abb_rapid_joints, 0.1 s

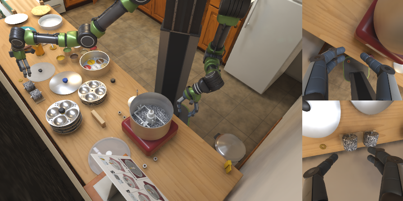R joints 67 43 57 -15 -74 -119, 366 -844 134, 33 7 -94, 50 84 24, 72, tips 0 -45 146, 12 44 147, -12 44 147. L joints -2 -16 133 45 -98 92, 402 119 135, 33 -10 -94, -13 -99 6, 36, tips 0 27 146, 12 -26 146, -12 -26 147. Torso joints 709. Base. Camera 1082 37 1064, -60 -10 -79, -22 97 5
T_ROB_R: MoveAbsJ [67.0,42.9,56.8,-14.8,-74.3,-118.7], vmax, fine, tool0;
T_ROB_R: g_MoveTo 72.1;
T_ROB_R: Set_thumb [0.0,-45.2,145.8];
T_ROB_R: Set_index [11.5,44.0,146.9];
T_ROB_R: Set_middle [-11.5,44.0,146.9];
T_ROB_L: MoveAbsJ [-1.8,-15.9,132.7,45.4,-97.8,92.1], vmax, fine, tool0;
T_ROB_L: g_MoveTo 36.5;
T_ROB_L: Set_thumb [0.0,27.4,145.5];
T_ROB_L: Set_index [11.5,-26.2,146.3];
T_ROB_L: Set_middle [-11.5,-26.0,146.7];
Set_torso [709.1];
Set_base [0.0,0.0,0.0];

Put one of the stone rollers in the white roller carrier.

T_ROB_R: MoveAbsJ [66.9,42.9,55.8,-14.9,-73.3,-118.3], vmax, fine, tool0;
T_ROB_R: g_MoveTo 72.6;
T_ROB_R: Set_thumb [0.0,-45.4,145.8];
T_ROB_R: Set_index [11.5,44.4,147.0];
T_ROB_R: Set_middle [-11.5,44.4,146.9];
T_ROB_L: MoveAbsJ [-1.8,-15.9,132.5,45.4,-97.8,92.0], vmax, fine, tool0;
T_ROB_L: g_MoveTo 36.6;
T_ROB_L: Set_thumb [0.0,27.5,145.5];
T_ROB_L: Set_index [11.5,-26.6,146.2];
Set_base [0.0,0.1,0.0];
